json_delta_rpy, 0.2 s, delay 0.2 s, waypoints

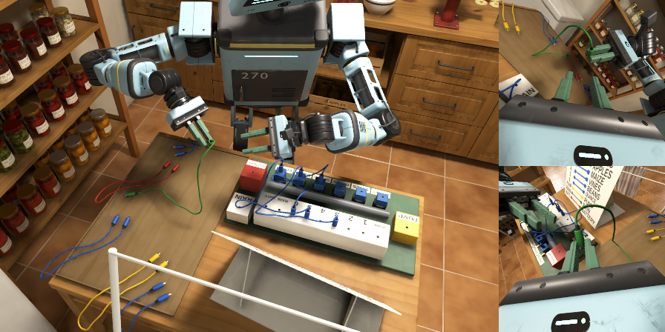R 481 -193 231, 63 57 -52, 67 -74 -1, 13. L 494 -79 236, -5 -95 -31, -86 -11 50, 34. Base. Camera 1311 -75 1023, -68 0 -73, 0 100 1

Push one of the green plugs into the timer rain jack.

{"right": {"position": {"x": 7.2, "y": 8.7, "z": -4.9}, "rotation": {"roll": 0.1, "pitch": -0.1, "yaw": 0.0}, "grip": 0.00}, "left": {"position": {"x": 2.8, "y": -39.2, "z": 1.4}, "rotation": {"roll": -5.5, "pitch": 4.1, "yaw": -2.3}}, "base": {"forward": -0.3, "left": -0.5, "turn_left": 0.0}}
